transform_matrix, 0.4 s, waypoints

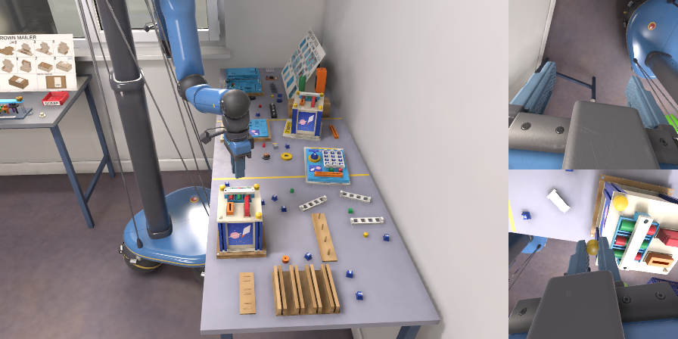R 162 -568 185, 1 0 -100, 10 -100 0, 16. L 80 510 193, 0 0 -100, 0 -100 0, 94. Base. Camera -50 -1412 846, 24 76 -60, 95 -30 0
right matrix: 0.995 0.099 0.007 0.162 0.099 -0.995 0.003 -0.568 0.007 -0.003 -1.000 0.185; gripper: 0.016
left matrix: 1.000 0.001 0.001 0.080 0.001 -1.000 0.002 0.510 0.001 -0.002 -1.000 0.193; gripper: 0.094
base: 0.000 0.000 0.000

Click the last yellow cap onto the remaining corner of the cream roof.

right matrix: 0.986 -0.164 -0.005 0.099 -0.164 -0.986 -0.002 -0.664 -0.004 0.003 -1.000 0.187; gripper: 0.000
